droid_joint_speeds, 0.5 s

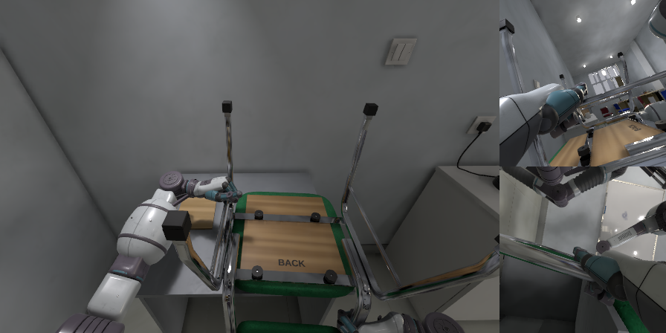R joints 13 16 19 100 101 -90 -157, 498 -258 672, 73 59 -35, -55 81 21, 0, tips 85 117 97, 32 47 80, 7 50 70. L joints 60 16 -16 74 112 -89 -66, 717 26 880, -25 -77 -59, -8 62 -78, 0, tips 71 -123 96, 33 -58 71, 7 -56 68. Torso joints 428. Base. Head 0 35. Camera 228 -2 1397, 81 0 -58, 0 -100 0

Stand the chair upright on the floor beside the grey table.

[-0.01, 0.01, 0.01, -0.02, 0.01, -0.01, -0.02, 1.00, 0.000, 0.000, 0.000, 0.000, 0.000, -0.006, 0.000, 0.000, 0.000, 0.02, 0.00, 0.00, -0.03, 0.01, -0.02, 0.00, 1.00, 0.000, 0.000, 0.000, 0.000, 0.000, 0.000, 0.000, 0.000, 0.000, 0.000, 0.000, 0.000, 0.000, 0.00, 0.00]
